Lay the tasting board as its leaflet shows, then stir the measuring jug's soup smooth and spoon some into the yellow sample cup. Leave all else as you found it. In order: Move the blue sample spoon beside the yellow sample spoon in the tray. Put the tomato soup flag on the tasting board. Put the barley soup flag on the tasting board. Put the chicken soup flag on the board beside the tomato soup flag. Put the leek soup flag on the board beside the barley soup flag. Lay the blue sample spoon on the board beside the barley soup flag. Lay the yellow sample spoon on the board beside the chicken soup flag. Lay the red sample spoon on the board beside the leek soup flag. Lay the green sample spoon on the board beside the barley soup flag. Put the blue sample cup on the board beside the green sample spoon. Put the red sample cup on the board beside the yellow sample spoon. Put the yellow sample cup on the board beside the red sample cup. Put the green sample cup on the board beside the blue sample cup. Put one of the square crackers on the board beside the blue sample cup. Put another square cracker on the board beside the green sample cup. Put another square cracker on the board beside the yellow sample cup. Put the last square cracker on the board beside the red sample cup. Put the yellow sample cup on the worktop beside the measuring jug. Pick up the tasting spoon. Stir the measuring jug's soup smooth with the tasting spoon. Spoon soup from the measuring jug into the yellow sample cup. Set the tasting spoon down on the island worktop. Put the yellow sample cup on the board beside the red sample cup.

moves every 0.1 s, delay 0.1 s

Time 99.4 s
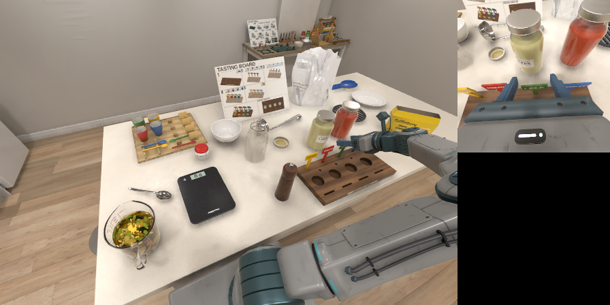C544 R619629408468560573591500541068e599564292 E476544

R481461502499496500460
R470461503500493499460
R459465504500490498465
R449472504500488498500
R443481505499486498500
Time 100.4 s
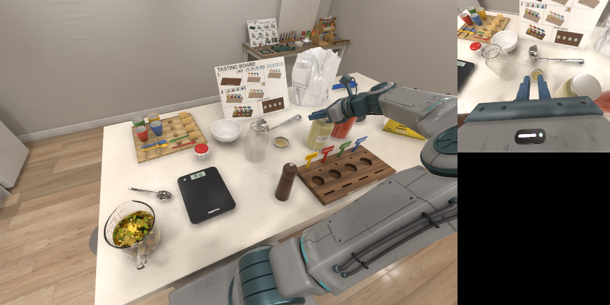C544 R574604412448564557571496570016e582545296 E476544

R439505505500486498500
R440506505500486497500
R440508504500486497500
R440510505500487498500
R441510505500487498500
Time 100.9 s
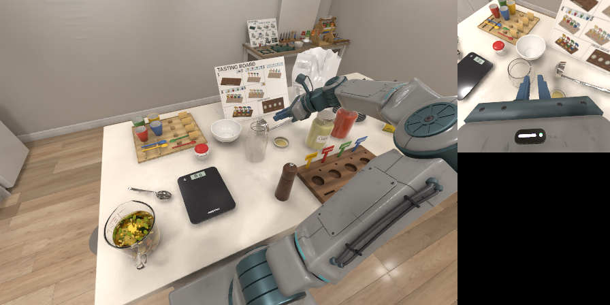C544 R541607414438568541549493587016e577543305 E476544

R441511504500487497500
R441512504500487497500
R441512505500487497500
R442513505500487497500
R442513505501487497500
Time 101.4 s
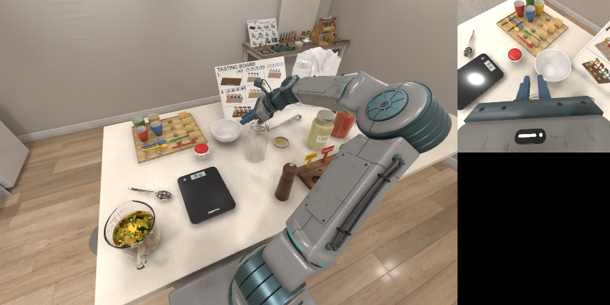C544 R508613416434571525526491596016e569545321 E476544

R442514505501487497500
R442514505501487497500
R442515505501488497500
R443515504501488497500
R443516504502488497500
